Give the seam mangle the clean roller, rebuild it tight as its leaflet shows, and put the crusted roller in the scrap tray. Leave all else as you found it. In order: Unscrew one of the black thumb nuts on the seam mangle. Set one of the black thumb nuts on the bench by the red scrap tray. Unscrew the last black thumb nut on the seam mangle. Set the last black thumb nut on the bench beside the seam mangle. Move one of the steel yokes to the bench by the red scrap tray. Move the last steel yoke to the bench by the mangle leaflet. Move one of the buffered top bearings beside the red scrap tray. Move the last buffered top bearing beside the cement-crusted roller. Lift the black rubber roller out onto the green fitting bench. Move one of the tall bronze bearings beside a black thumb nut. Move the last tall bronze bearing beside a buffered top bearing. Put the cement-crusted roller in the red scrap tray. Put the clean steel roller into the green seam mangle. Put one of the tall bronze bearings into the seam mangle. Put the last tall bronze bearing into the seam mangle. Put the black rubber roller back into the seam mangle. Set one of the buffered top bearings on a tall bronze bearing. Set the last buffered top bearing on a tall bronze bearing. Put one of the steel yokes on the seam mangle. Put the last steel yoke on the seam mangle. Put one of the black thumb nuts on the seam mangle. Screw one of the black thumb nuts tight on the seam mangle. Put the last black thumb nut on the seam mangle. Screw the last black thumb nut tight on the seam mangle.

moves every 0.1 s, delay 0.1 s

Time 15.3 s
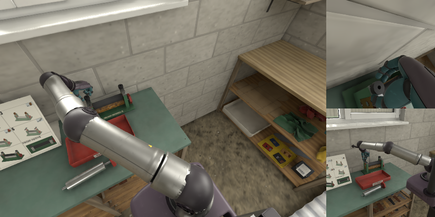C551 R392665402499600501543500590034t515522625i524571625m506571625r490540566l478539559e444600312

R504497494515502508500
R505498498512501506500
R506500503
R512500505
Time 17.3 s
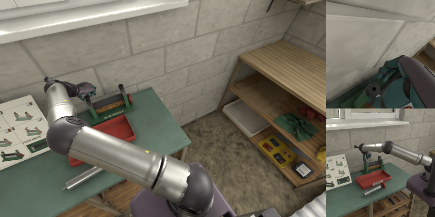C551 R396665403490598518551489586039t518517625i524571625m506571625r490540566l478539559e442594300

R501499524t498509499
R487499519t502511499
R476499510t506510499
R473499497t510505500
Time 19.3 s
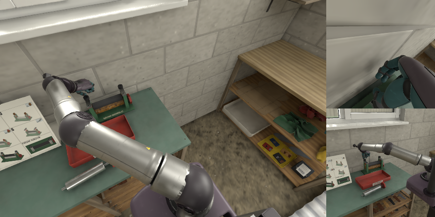C551 R391664407490598518550489586021t519535622i524571625m506571625r490540566l478539559e442600307

R526499489t497488502
R528499502t493491501
R525499514t492496500
R514499521t491503500
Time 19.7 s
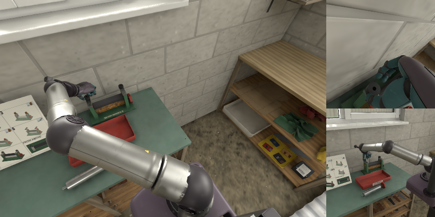C551 R396664403490598518550489586040t524516625i524571625m506571625r490540566l478539559e442593300

R502500524t493509499
R489501521t497515499
R478501513t504518499
R474500500t513518500
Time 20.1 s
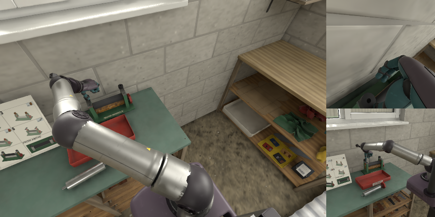C551 R398664410490598518550489586045t502511623i524571625m506571625r490540566l478539559e443595306

R475499487t519512501
R485498479t520500502
R500499475t512492503
R515499480t504488503
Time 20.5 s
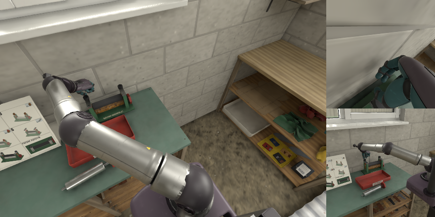C551 R391664407490598518550489586019t518537621i524571625m506571625r490540566l478539559e442599307

R526499489t499487503
R528500502t495487502
R526500513t493492501
R515500521t492500500
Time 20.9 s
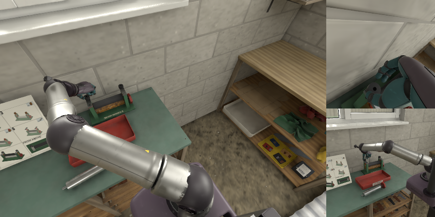C551 R396664403490598518550489586037t527519625i524571625m506571625r490540566l478539559e442593301

R503501524t490508499
R491501521t491517499
R482502515t495524499
R480502504t502531499
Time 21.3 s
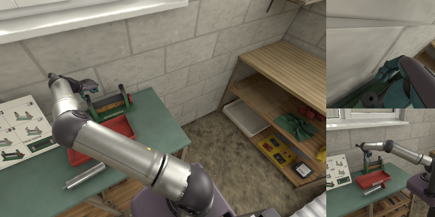C551 R397663409489598517550490586056t510500624i524571625m506571625r490540566l478539559e443594307

R483503494t510534499
R494502486t511535497
R507500481t506527495
R519497483
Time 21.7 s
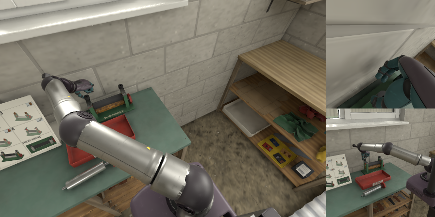C551 R391664407490598518550490586031t515525624i524571625m506571625r490540566l478539559e443599308

R528497490t498510497
R532496502t492506498e501486489
R531496514t489506498
R526498518t485511497
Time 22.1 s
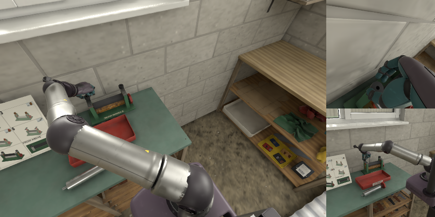C551 R395664403489598518550490586031t528525624i524571625m506571625r490540566l478539559e443593300

R519500517t486518496
Rt493523495
R501500503t500502500
Rt503490503
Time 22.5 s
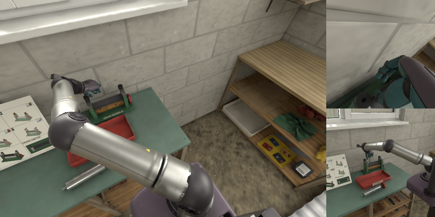C551 R401664407490598518551489586021t511535621i524571625m506571625r490540566l478539559e442593302

Rt504487503
Rt503491502
hold
R498499505
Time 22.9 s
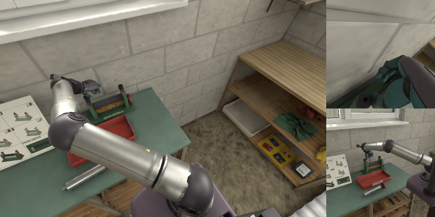C551 R400664407490598518551489586031t514525624i524571625m506571625r490540566l478539559e443593302

R492499511t501498500
R483499512
R475500508t505498501
R473501496t506496501
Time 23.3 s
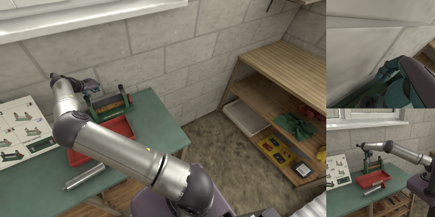C551 R398664410491598518551489586030t511526623i524571625m506571625r490540566l478539559e443596306

R477501484t505492502
R490500477t501490502
R504499476t499492501
R509498482497500498500t498499500
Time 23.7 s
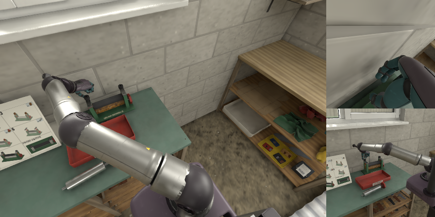C551 R391664407490598518551489586034t518522625i524571625m506571625r490540566l478539559e442600307

R506499489491500496500t498502499
R501499495487500493500t498503499
R498499498485500492500
R499499498488500494500t499501500
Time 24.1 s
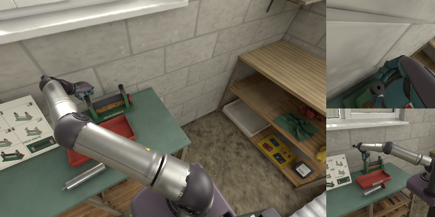C551 R392664403494599511550493586034t516522624i524571625m506571625r490540566l478539559e443598307

R501498499492500497500
hold
hold
hold
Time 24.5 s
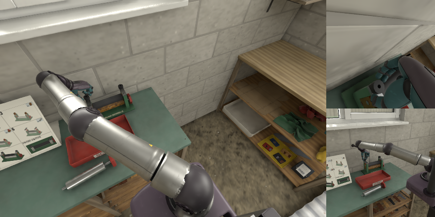C551 R392664402500600500550500587034t515523624i524571625m506571625r490540566l478539559e445603315

hold
R502499498506500503500
R502499497511500505500
R503497495515500507500
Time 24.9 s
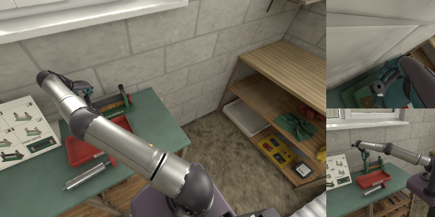C551 R392664402499600501550500587033t515523624i524571625m506571625r490540566l478539559e445602314

R504497496515500508500
R505498500511500506500
R507501504
R515501505
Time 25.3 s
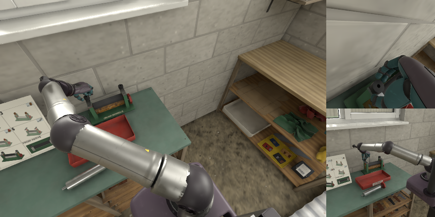C551 R392664402491598517550490586033t515523624i524571625m506571625r490540566l478539559e442595302

R523501505
R525499510
R521499517t500504500
R508500522t502505500
